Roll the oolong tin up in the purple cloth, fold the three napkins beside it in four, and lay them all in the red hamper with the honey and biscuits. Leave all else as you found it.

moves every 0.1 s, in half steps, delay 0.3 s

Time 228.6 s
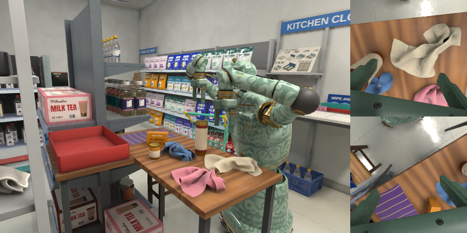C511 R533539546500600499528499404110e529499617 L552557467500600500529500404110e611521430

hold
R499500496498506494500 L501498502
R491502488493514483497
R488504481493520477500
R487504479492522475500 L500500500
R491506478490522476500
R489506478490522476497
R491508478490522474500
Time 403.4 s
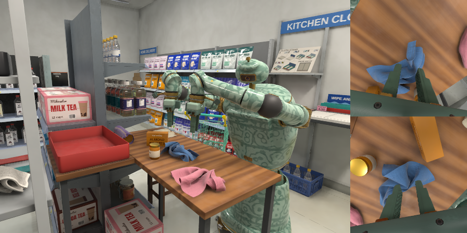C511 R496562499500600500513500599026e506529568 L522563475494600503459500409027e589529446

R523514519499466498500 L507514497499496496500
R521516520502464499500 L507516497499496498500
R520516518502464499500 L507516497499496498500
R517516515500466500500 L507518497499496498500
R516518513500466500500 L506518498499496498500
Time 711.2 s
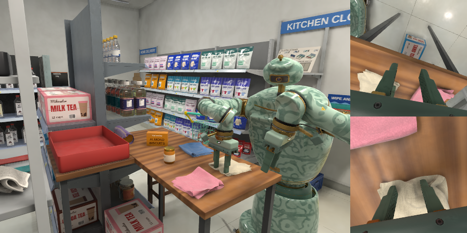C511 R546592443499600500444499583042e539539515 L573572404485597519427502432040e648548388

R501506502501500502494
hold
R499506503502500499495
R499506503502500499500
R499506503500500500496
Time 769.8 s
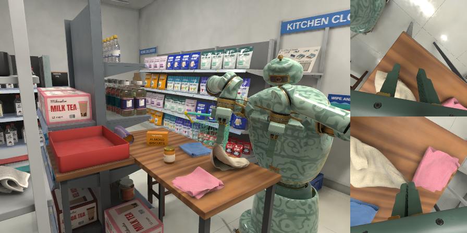C511 R542559437486598490464485408002e549513514 L591573433491599510448504415031e651544387

R543430543497528497500 L527498476509514512500
R546430544497528497500e507464527 L525498477509512512500
R546436544497528497500e507466529 L524498480509514512500
R544444545497528497500 L521498483511514511500e545528499
R543452543497528497500 L517498484511514511500
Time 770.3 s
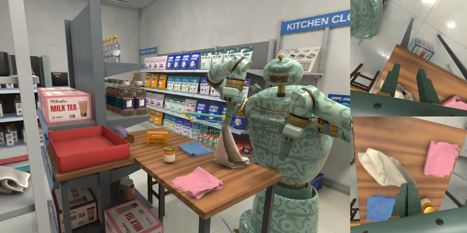C511 R552544446485598490444483419002e550504521 L598572427485597518437504423031e662549385

R542464541498528494500 L515498488511514511500
R543474543498530494500 L510498494510512513500
R544482545499530496500 L507498497509512512500
R546486544497530497500 L504498499505508507500
R546488546496530495500
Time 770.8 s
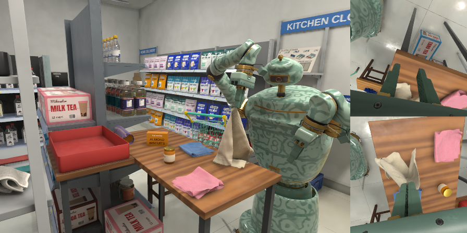C511 R564531458486599490423483439002e552496530 L603572422476592531426503433031e676556385

R547490548498530494500 L501498502500500500500
R546490546498530494500 L501498502
R545490542499532496500
R542492539499532496500
R537494535498530494500
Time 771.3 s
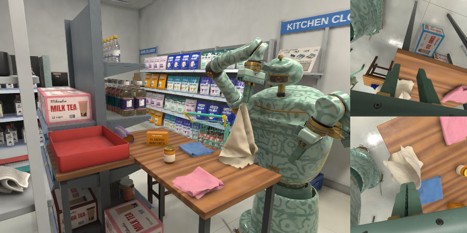C511 R576528470487599491408484463002e551493537 L603572422475591534424503436031e678557386

R531494531496530495500
R524496523496530495500
R516496517499532496500
R508498510499532496500
R504498505497534497500
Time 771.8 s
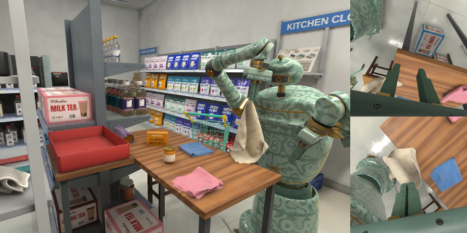C511 R585526478488599492402487489002e551492539 L603572422475591534424503436031e678557386

R501500504497534497500
R501500504497534497500
R501500504495534498500
R501498504495536498500
R501498504497536499500
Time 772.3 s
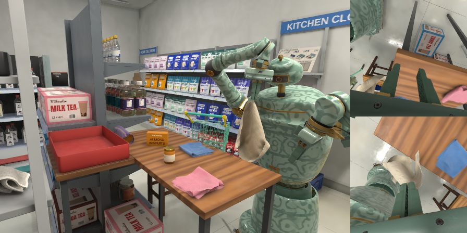C511 R587526480489599493402490519002e551492540 L603572422475591534424503436031e678557386

R503500503497534499500
R503500503497534497500
R501500504497534497500
R501500502497534497500
R501502502497534497500e493508494
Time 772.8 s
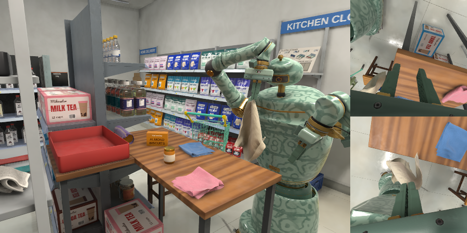C511 R587526481489599494416494553002e551492539 L603572422475591534424503436031e678557386

R501502504497534497500
R501502504497534497500
R503500503497534499500
R503500501497534499500
R501502502495534498500
